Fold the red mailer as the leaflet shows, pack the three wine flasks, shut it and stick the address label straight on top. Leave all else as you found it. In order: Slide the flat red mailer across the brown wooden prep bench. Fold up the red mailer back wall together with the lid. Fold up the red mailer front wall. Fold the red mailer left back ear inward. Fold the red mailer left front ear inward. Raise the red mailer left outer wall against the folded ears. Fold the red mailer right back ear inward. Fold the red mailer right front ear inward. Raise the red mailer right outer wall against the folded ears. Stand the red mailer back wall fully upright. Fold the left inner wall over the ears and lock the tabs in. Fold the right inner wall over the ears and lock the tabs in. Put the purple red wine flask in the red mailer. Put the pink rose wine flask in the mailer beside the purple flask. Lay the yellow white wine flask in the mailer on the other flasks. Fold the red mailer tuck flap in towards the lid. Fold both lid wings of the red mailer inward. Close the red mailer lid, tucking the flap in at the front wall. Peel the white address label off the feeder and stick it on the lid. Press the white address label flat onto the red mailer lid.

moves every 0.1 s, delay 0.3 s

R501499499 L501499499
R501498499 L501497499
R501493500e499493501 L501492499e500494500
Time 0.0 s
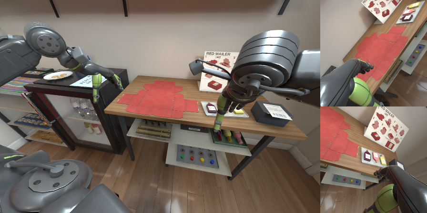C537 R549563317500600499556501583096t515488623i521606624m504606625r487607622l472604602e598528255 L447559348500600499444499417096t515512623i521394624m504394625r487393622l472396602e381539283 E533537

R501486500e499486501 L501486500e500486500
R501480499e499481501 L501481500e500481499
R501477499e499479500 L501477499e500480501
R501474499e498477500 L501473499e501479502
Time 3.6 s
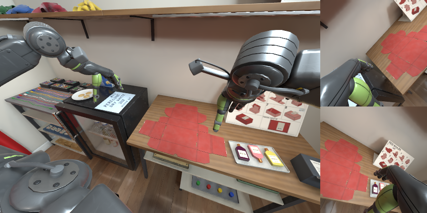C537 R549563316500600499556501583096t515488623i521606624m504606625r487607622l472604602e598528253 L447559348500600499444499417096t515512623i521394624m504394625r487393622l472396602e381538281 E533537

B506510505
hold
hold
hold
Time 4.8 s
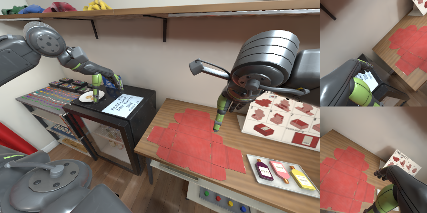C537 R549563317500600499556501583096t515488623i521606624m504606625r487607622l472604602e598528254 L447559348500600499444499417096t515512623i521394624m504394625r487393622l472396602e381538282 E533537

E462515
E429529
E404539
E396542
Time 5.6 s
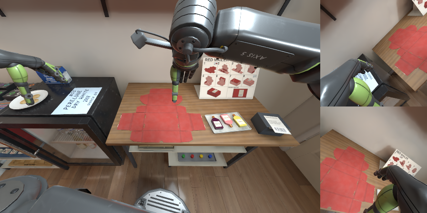C548 R504559332500600499512501599096t515488623i521606624m504606625r487607622l472604602e576524299 L399555314500600499488499401096t515512623i521394624m504394625r487393622l472396602e370535226 E506547

hold
hold
hold
hold
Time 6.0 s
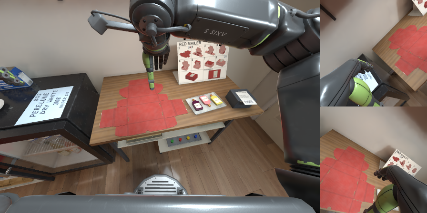C550 R493558332501600499502501600096t515488623i521606624m504606625r487607622l472604602e568523307 L390554303500600499499499400096t515512623i521394624m504394625r487393622l472396602e371534212 E500550

hold
Lt511493502i500495498m500498500
Lt543468499i502485493m500490498r500495498l499499499
Lt559437483i504470481m500476494r498486495l496494496
Lt543416463i505472479m500462483r496473485l492487490
Lt498416454i504478479m500467480r496471481l491485487
Lt482447469i502490489m500485488l493488488
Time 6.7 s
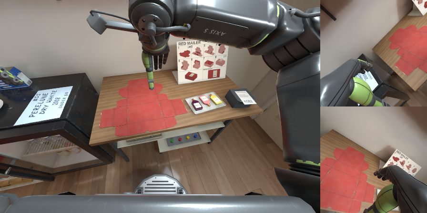C550 R493558332501600499502501600096t515488623i521606624m504606625r487607622l472604602e568523307 L390554303500600499499499400093t546493625i522384619m504387624r487390620l472396602e371534212 E500550

Lm501492492r499490491
Lt489493497r499496495l497496495
Lt493496498m500497497l498497496
Rt511507502i500505498m500502500 Ll499497496
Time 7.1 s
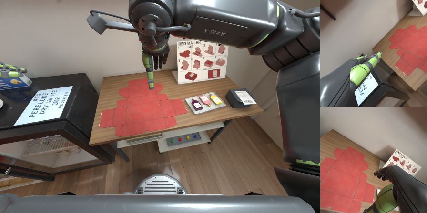C550 R493558332501600499502501600096t515488623i521606624m504606625r487607622l472604602e568523307 L390554303500600499499499400031t564401577i526360601m504351606r483358601l463382591e371534212 E500550

Rt543533499i502515493m500510498r499506498l499501499
Rt559563483i504530481m500524494r498514495l496506496
Rt543584463i505528479m500538483r497527485l492513490
Rt498583454i504522479m500533480r496529481l491515487
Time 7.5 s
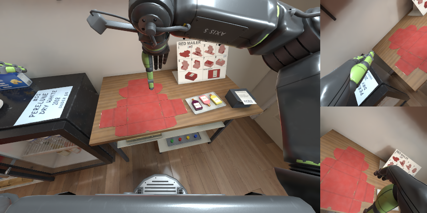C550 R493558332501600499502501600096t523492625i521609623m504608625r487607622l472604602e568523307 L390554303500600499499499400028t555396574i526360601m504347602r482356597l461381590e371534212 E500550

Rt482552469i502510489m501515489l493512488
Rt482524485m501508492r498509491
Rt491507496r499504495l497504495
Rt494504499l498503496
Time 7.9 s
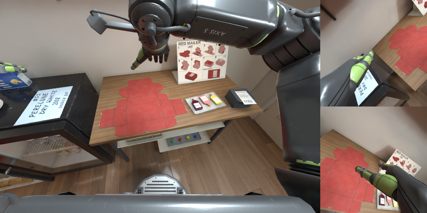C550 R493558332501600499502501600040t571589584i526639602m504648607r483639604l464616593e568523307 L390554303500600499499499400028t555396574i526360601m504347602r482356597l461381590e371534212 E500550

R501500499l499503496
R499502497498500502500
R496505494495500504500t499501499
R494507492492499506500e502504501
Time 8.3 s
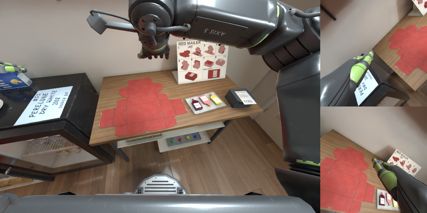C550 R493558332501600499502501600029t557603576i526640601m505653602r482645598l461619590e568523307 L390554303500600499499499400028t555396574i526360601m504347602r482356597l461381590e371534212 E500550

R491509489490499509500e503504501
R489510486487500511500e504507502
R486511482483501513500t501500500e504510503
R484510478480502516500e506515504 Ll499497497
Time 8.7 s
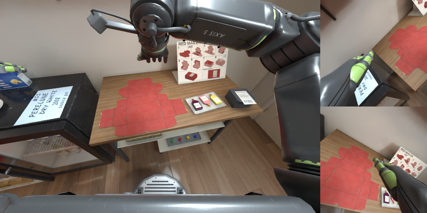C550 R490561330493599490500510600028t556604575i526640601m505654602r482645597l461619590e569525308 L390554303500600499499499400028t555396574i526360601m504347602r482356597l461381590e371534212 E500550

R482507475477503518500t499500500e507516504
R480503473474504520500t497501500e508516503
R479497472471506521500e508518503 Ll500498497
R479490473468509522500t499501500e510519502
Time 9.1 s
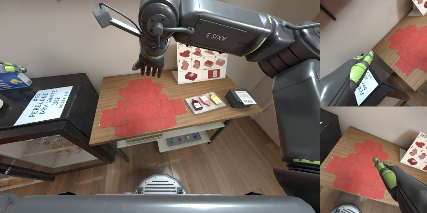C550 R482566320472589465497536593029t557603574i526640601m505654602r482645597l461619590e572531309 L390554303500600499499499400028t555396574i526359601m504347602r482356597l461379588e371534212 E500550

R479482476464511523500t501500500e509522502
R481475481460513523500e511523501 Ll499497496
R484467490457515523500t501500500e512524500 Ll499497496
R488462501454517522500t502499500e512525499
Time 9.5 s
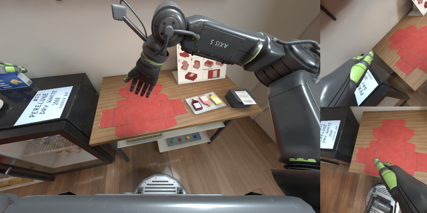C550 R471562308442552437489572569028t555604575i526640601m505654602r482645597l461619590e576540310 L390554303500600499499499400028t555396574i526359601m504347602r482356597l461379588e371534212 E500550

R493459513451518521500t499500500e512527498
R499460527448520521500e512527497
R506465541445521519500t499500500e514526495 Ll500499498
R513475554443521518500e512529494 Ll499498497
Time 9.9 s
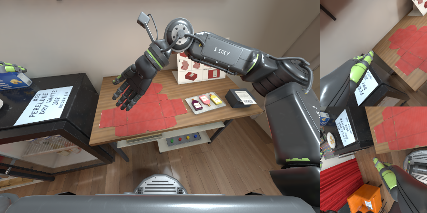C550 R463545306420484443470594516028t557603574i526640601m505654602r482645597l461619590e581550310 L390554303500600499499499400028t555396574i526359601m504347602r482356597l460378586e371534212 E500550

R520488564441521517500t501500500l499503497e511529493 Ll499498498
R527503571439521515500e512528491 Ll499497497
R532522573438521514500e512526490
R536539570439520513500l500502497e513526488 Ll500499498
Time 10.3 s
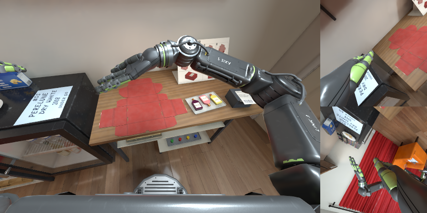C550 R466530328423436506440568459028t555604574i526641601m505654602r482645597l461620589e587562307 L390554303500600499499499400028t555396574i526359601m504347602r482356597l460378587e371534212 E500550

R539556562439520512500l500502497
R541569551439519511500
R541580536440518510500e511522486 Ll500499498
R540586521442518509500e510524485
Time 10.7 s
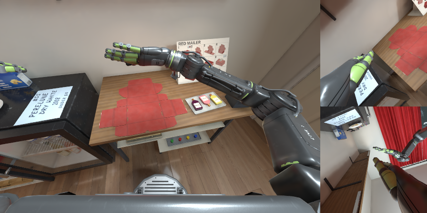C550 R481544362449465579415503447028t556604574i526641601m505654602r482645597l461622587e592573302 L390554303500600499499499400028t555396574i526359601m504347602r482356597l460377586e371534212 E500550

R538585505444517507500e510519485
R540571497450518505500e512510487
R544551493457517501500e513500490
R546532492464515498500e514493492
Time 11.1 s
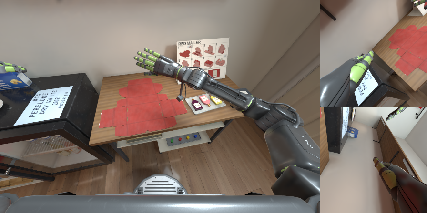C550 R500583377474541588409458493028t556604574i526641601m505654602r482645597l461621587e597581295 L390554303500600499499499400028t555396574i526359600m504347602r482356597l460378587e371534212 E500550

R544517490470513497500e513487495
R541511485472511497500e512488495
R536506481474509498500
R531502479477508499500
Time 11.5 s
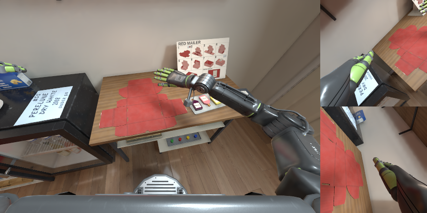C550 R519605372491585551414467540028t556604574i526641601m505654602r482645597l461621587e603579291 L390554303500600499499499400028t555396574i526359600m504347602r482356597l460379587e371534212 E500550

R526500478480506499500
R522498478482504499500
R519497480484503499500
R515496482486502499500
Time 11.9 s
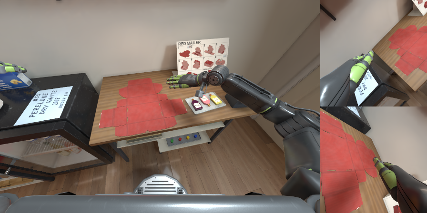C550 R534609362497598517421487560028t556604574i526641601m505654602r482645597l461621587e608575288 L390554303500600499499499400028t555396574i526359600m504347602r482356597l460378587e371534212 E500550

R512495485489502499500
R509496489492501500500
R506497492495500500500
R504498496497500500500
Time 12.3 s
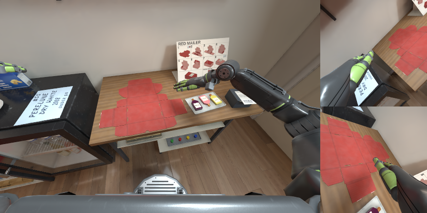C550 R541608353499600494423503564028t556604574i526641601m505654602r482645597l461621587e611572287 L390554303500600499499499400028t555396574i526359600m504347602r482356597l460378587e371534212 E500550

hold
hold
R497507504 L507518509500503499500
R495515510 L513537519499507499500
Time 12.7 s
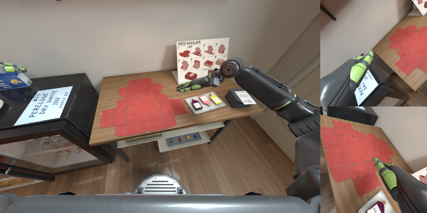C550 R544607350498599487424507564028t556604574i526641601m505654602r482645597l461621587e611571286 L390554303500600499499499400028t555396574i526359600m504347602r482356597l460378587e371534212 E500550

R494518513 L514545524498508499500
R493517513 L514545524499508499500
R494517512501501500500 L514544523499507498500
R495517510 L515543522499507498500
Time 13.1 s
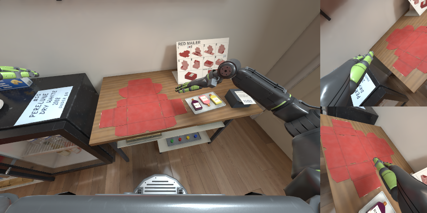C550 R542611353498599487424507564028t556604574i526641601m505654602r482645597l461621587e608574289 L394565309501600498492498400028t555396574i526359600m504347602r482355597l460378587e368537218 E500550

R494517510 L515543522499508499500
R494517511 L515543522499508499500
R495516510 L515544523499507499500
R496515509 L515544522500507499500
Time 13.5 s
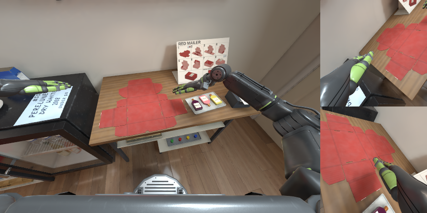C550 R539619358498599487424507565028t556604574i526641601m505654602r482645597l461621587e604577292 L400585319503600495480496402028t555396574i526359600m504347602r482356597l460378587e365543229 E500550

R497514507 L514543522500508498500
R497513506 L514543522499508499500
R497512505 L515543522499507499500
R498513504 L515543521499507499500
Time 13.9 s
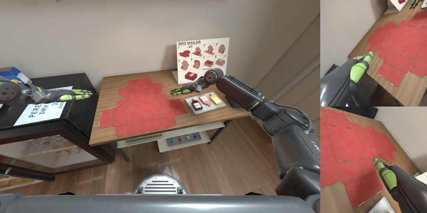C550 R537627363498599487424507565028t556604574i526641601m505654602r482645597l461621587e599580294 L407605329505600493469494405028t555396574i526359600m504347602r482356597l460378587e364554242 E500550

R499513502 L512538518500506499500
R500512501 L509534513500505499500
R500512500 L506531507
R501512499 L503528503
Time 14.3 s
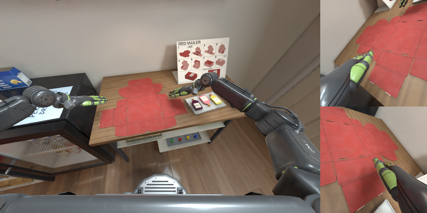C550 R536633365499599488424507565028t556604574i526641601m505654602r482645597l461621587e597583295 L413625338506599489458493410028t555396574i526359600m504347602r482356597l460378586e368568255 E500550

R501507499 L501516500
L501504499
hold
hold
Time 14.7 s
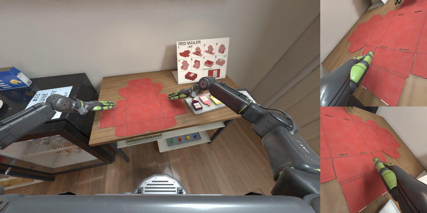C550 R535638366499599488424507565028t556604574i526641601m505654602r482645597l461621587e595585294 L415638342506599489455493411028t555396574i526359600m504347602r482356597l460378586e370574258 E500550

Li500500499
hold
R501498499 L501497499
R501497499 Li500496495
L501497499
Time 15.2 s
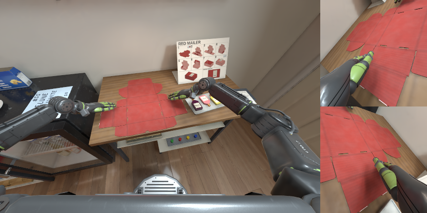C550 R535638366498599488424507565028t556604574i526641601m505654602r482645597l461621587e595585294 L415638342506599489455493411027t555396574i526360601m504347602r482356597l460377586e370574258 E500550

R501499499
hold
R501500499 L500500499i501497496
R501504498 L500505499l500498498
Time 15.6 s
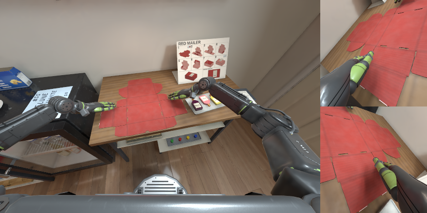C550 R535638366498599488424507565028t556604574i526641601m505654602r482645597l461621587e596585294 L415638342506599489455493411027t555396574i526360601m504347602r482356597l460377586e370574258 E500550

R501509498 L500510498500501500500
R501511498 L501511498l499498498
R500510497 L501511498l499500500
L500507498
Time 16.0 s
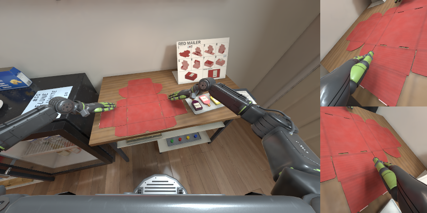C550 R535640366498599488424507565028t556604574i526641601m505654602r482645597l461621587e595586294 L415640341506599489454493411028t555396574i527360601m504347602r482356597l460376584e370575258 E500550

R500501499
R501499499 Ll500500499
hold
hold
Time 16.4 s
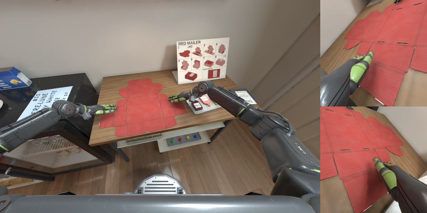C550 R535643365498599488424507565028t556604574i526641601m505654602r482645597l461621587e595587294 L414644341506599490454494411028t555396574i527359601m504346601r482356597l459376584e370576258 E500550

Ll500499499
R501500499 Li500497496m500501502
R500501499m499500500 L501500499
R500501499 L501501499l500499498
R500502499
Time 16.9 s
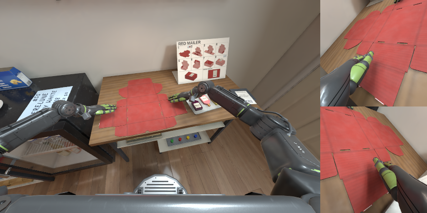C550 R535643365498599488424507565028t556604574i526641601m505654602r482645597l461621587e595587293 L414644341506599490454494411028t555396574i527359601m504346601r482356597l460377586e370576258 E500550

Ri500503496 L501501499
Ri500503496 Ll500499499
R501501499i501503495m500499501 L501501500i500497496
R501502499i501503495 L501502499i500497495
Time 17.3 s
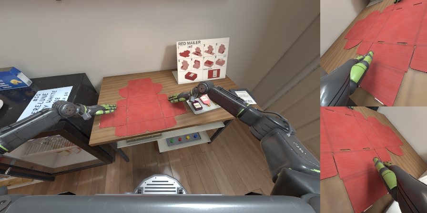C550 R535644365498599488424506565029t556604574i526641600m504655601r482645597l461621587e595588294 L414644341506599490454494411028t555396574i527359600m505346601r482356597l460378586e370576258 E500550

R501502497i501503494m500498502 L501501497i500497495l500498498
R501502493i500503494 L501501493i500497494
R502501487i500503494m500497503 L503501487i500499497m500502502
R504501480i500502494m501496504 L504501480i500501500
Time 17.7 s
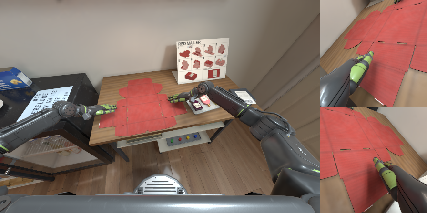C550 R535644365498599489424506565029t556604574i527642599m504655600r482645597l461621587e595588293 L414644341507599490454495411029t555396574i526358600m505345601r482356597l460377585e370576258 E500550

R505501474i500500498 L504501474i501498497m500504503r500501501
R506501470i500499500 L505502469m500503503r500500501
R506500468i500499502m501496504 L505502467i501497495m501504504
R506500468i500499502m501497504 L505502467i501498496m501503503
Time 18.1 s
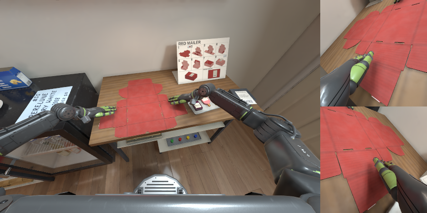C550 R536644359498599489424506565030t556604574i527644596m504655600r482645597l461621587e601588288 L415644335507599491454495411029t555396574i526359600m504345600r482355597l460376585e368572253 E500550

R506500469i500500501 L505502468i501498496r500500499
R506500470 L505502469i500498495m501504505r500499499
R505500473m501496505 L505502472i500498495r500501501
R504500476m501495505 L505502475i500500497m501505507
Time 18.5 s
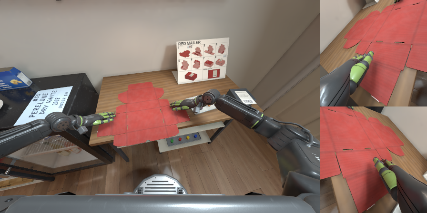C550 R538644345498599489424506565030t556604574i526643597m504655600r482645597l461622587e609588281 L417644321507599491454495411030t555396574i527357598m504345599r482354597l460376585e365564246 E500550

R503500482m501495506 L504502480i500500501m502506508r501500500
R503501487 L502502485i500502503m502506507r500501501
R502501492499499499500 L501502490i500502504r500502502
R501501496 L501502494i500500501
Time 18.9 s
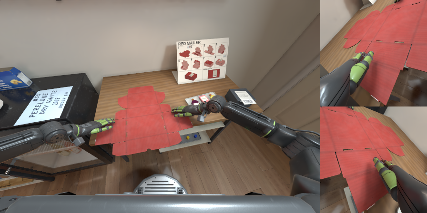C550 R539644336498599489424506565029t556604574i527643597m504653601r482645597l461622587e614587275 L419645312507599491454495411031t555396574i527356594m504344599r482354596l460376585e364558242 E500550

Lm501508508r500502502
Lm501508509
Rm502495505
R499494497 L499497496
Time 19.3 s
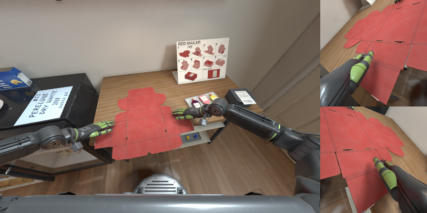C550 R540644333498599489424506565030t556604574i527643597m504654602r482645597l461622587e614587273 L419645310507599491454495411030t555396574i527356597m504345599r482355597l460376585e364556242 E500550

R497481495499499499500 L497487497498501501500m501509509
R489476488500496498500 L493485505501504501500m501508508
R476483475501491498500m499502498 L489491518505508499500m500502502r500499500
R465493465502488497500m499504496 L486497527508511498500m499495496r500499499
